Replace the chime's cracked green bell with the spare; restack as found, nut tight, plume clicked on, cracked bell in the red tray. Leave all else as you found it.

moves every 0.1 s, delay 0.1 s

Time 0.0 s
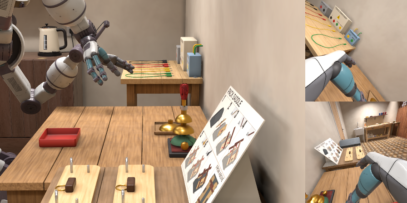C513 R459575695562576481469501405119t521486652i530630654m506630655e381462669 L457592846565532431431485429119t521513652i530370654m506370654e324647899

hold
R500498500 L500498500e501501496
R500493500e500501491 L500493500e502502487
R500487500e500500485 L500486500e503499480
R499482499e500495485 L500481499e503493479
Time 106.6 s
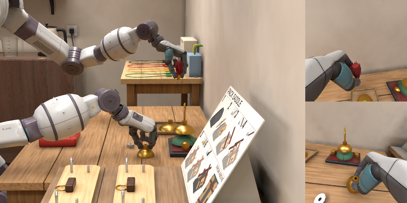C513 R494639671508591540598500481008t521538653i524577655m509556579e359614609 L526588768509591460402500478000t522455653i524426654m509444578e399581831

Rm500499504
Rt500496500m500499510
hold
hold
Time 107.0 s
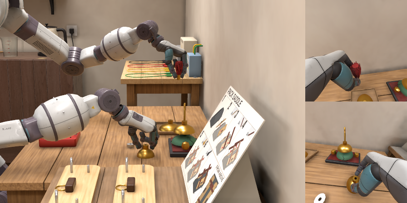C513 R494639671508591540598500481017t521532653i523584655m509554586e359614609 L526588768509591460402500478000t522455653i524426654m509444578e399581831

Rm500500503
Rm500500503
hold
Rm500500503
hold
R500498500
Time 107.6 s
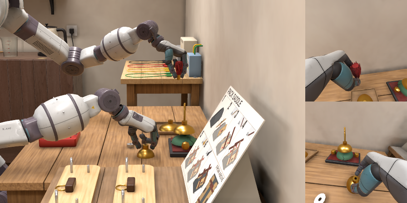C513 R494639671508591540598500481017t521531653i523584655m509554592e359614609 L526588768509591460402500478000t522455653i524426654m509444578e399581831

R500491500
R501482500
R510472499500501500500
R522466499500502500500
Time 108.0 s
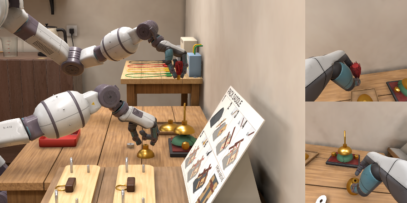C513 R494634671508591540598500481017t521531653i523584655m509554593e360613609 L526588768509591460402500478000t522455653i524426654m509444578e399581831

R535465498500503500500
R544469498500504500500
R548471498500505500500
R547473501500505500500
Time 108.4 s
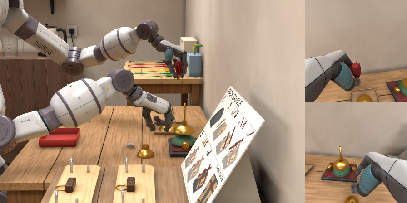C513 R510619670510591540597500476017t521531653i523584655m509554593e375611612 L526588768509591461402500478000t522455653i524426654m509444578e399581831

R542480513499504500500
R535490525499503500500
R522498528
R511503522500501499500
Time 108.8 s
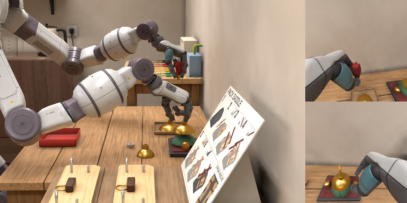C513 R526612677511591539596501471017t521531653i523584655m509554593e394607621 L526588768509591461402500478000t522455653i524426654m509444578e399580831

R503503512
R500501504
hold
hold
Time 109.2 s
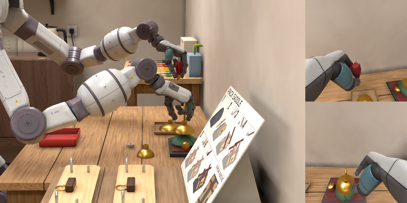C513 R528613681512591539595500470017t521531653i523584655m509554593e397608626 L526588768509591461402500478000t522455653i524426654m509444578e399581831

hold
R503502507
R505505515
R507508521
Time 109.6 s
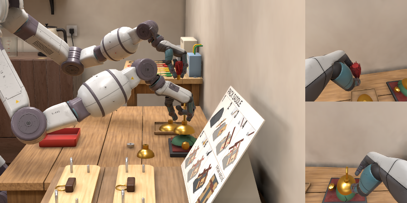C513 R529614684512591539595500470017t521531653i523584655m509554593e398608628 L526588768509591461402500478000t522455653i524426654m509444578e399581831

R507510522t500501500i500499500e507500513
R505511515t501503500i500497500
R502511507t501507499i501493499m500500497
R500508502t500501500i500499500m499500500
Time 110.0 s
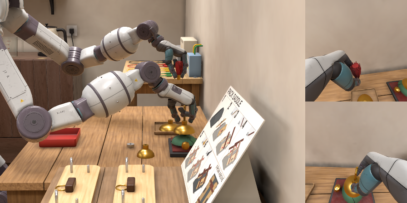C513 R531618690512591539595500470015t521533653i523583655m509554593e399608632 L526588768509591460402500478000t522455653i524426654m509444578e399580831

hold
Rm500500502
Rt500500501i500499500
Rt500504500i500496500
R500500500t500505500
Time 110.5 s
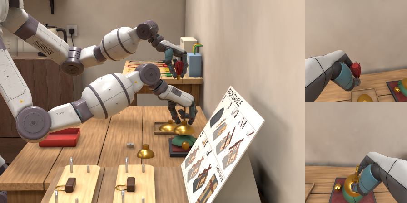C513 R531620691512591539595500470014t521534653i523582655m509554593e399609632 L526588768509591460402500478000t522455653i524426654m509444578e399580831

Rt500506500i500496500
Ri501496500
Rt500504500i500500501
Rt500503499i500497499m500500499
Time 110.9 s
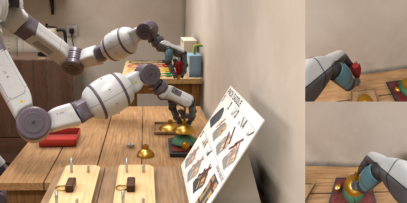C513 R531619691512591539595500470006t521539654i524578655m509554593e399609632 L526588768509591460402500478000t522455653i524426654m509444578e399580831

Rt501508497i501491497m500500497
Rt501513496i502485495m500499496
Rt501514496m500499496
Ri502486496m500500496
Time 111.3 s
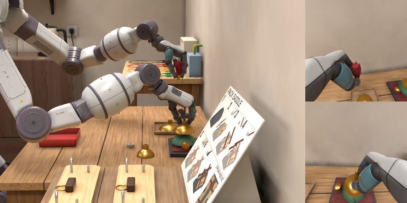C513 R531620691512591539595500470004t521540653i524576655m509554591e399609632 L526588768509591460402500478000t522455653i524426654m509444578e399580831

Rt502514496m500500496
Rm500500496
Rm500500496
hold
